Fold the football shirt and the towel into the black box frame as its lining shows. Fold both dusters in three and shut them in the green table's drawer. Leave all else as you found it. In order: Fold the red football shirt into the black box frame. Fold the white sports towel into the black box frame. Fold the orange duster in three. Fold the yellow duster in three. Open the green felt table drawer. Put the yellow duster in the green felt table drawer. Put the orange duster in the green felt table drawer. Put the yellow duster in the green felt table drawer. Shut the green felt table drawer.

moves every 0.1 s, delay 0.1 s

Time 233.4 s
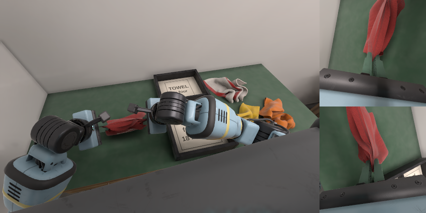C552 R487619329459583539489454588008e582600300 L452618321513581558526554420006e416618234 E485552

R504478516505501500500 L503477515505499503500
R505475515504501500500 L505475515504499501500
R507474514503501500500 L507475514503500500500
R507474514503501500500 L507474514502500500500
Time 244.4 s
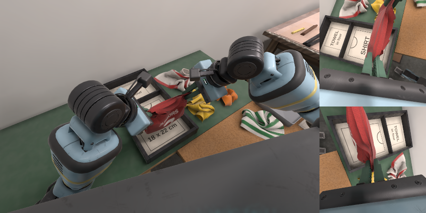C552 R524594336454585527457453577008e615579298 L493594316531580550559525423006e442612256 E485552

R510511485497499498500 L510511485496501498500e499504494
R512512482496500497500 L512513482495501498500e493503495
R510512483496499497500 L510513483495501499500e489501497
R506514490497499497500 L506514490496501499500e486501498
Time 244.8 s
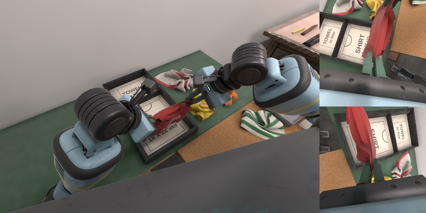C552 R527598330457587523455457578008e620579294 L497598310534582545559519421006e440613254 E485552

R502517496498499498500 L502516497e487503495
R500517500498500499500 L500517500498501499500
R499516501498500500500 L499516501
R496514507498500499500 L495514506498500500500
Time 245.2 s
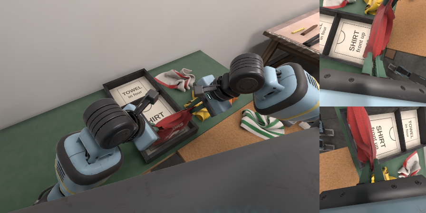C552 R529604328459589519453461579007e620580292 L498604308535584542558516420006e437614252 E485552

R492514512497499498500 L491514512498500500500
R490513515497499498500 L490513516498501500500
R490513516497500498500 L490513516498501500500
R491513515497500498500 L490512515498500500500
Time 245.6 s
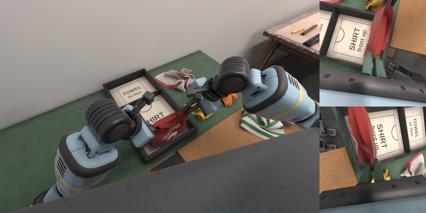C552 R526611333460590516452465580007e615584295 L495611312536585539558513419006e434615250 E485552

R491513515497499498500 L490513514498500501500
R490513515497499498500 L489513515498500501500
R490513515497500498500 L489513516498500500500
R490514515496500497500 L490514516497501500500
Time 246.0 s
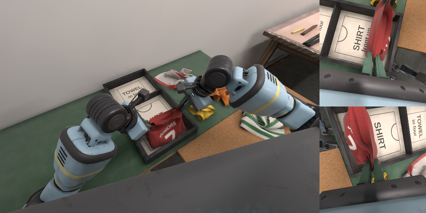C552 R521617340463592510450471582007e606587300 L490617320535586536557511419006e430613251 E485552

R490515516496499497500 L490515515497501500500
R490516516496499497500 L489515516497500500500
R490516515496500497500 L489516516497500500500
R490515515496500497500 L490515515496501500500
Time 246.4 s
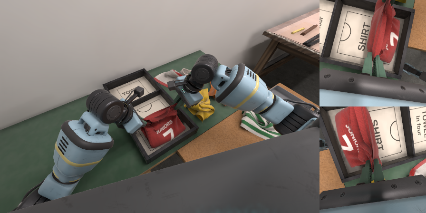C552 R516624347467594504448479583007e597589304 L486624327535588532557507418006e429612253 E485552

R490516515495499497500 L490515515496501500500
R490516516495499497500 L490515516497501500500
R490516515496499496500 L490516515497500500500
R491515515496499496500 L490515514497500499500
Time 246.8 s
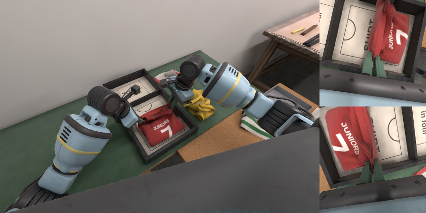C552 R512631354472596497447487584007e586589308 L481631334536590526555502417006e428610256 E485552

R491515514496499497500 L490515513496501499500
R491515513496500497500 L491515513496501499500
R491515513495500496500 L491515514497501499500
R492516513495499496500 L492515513497501499500
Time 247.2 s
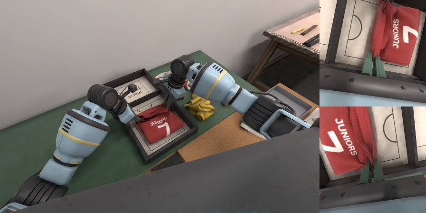C552 R508637360477597490446495584007e574588312 L477638340537590521554497416006e428607260 E485552

R492514513496499496500 L492513512497501499500
R495509508 L495508508498500499500
hold
hold
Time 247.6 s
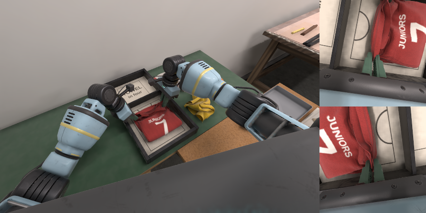C552 R505642364481597485444502583008e566586314 L475642344539590517553492416006e429605262 E485552

hold
hold
hold
hold
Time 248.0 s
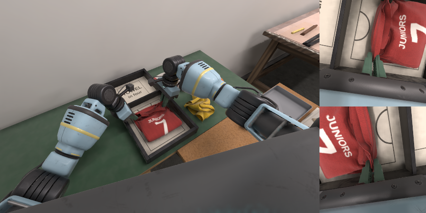C552 R505642364481597485445502583008e566586314 L475642344539590517554493416006e429605262 E485552

hold
hold
R505491493502500501500 L505491492502500501500
R510481485504501503500 L510481484503499501500
R513476480505501504500 L512476481504499501500
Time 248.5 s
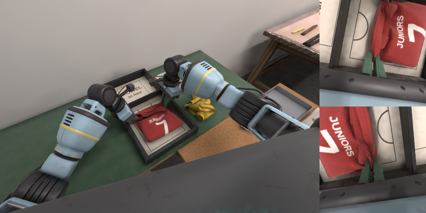C552 R507638361479597489445498584007e574587312 L477638340538590520554495416006e428607260 E485552

R512476480504500504500 L512477481504500501500
R511477481504500504500 L511478481504500500500
R511478482504501503500 L511479481504499500500
R513477480504501503500 L513478479504499500500
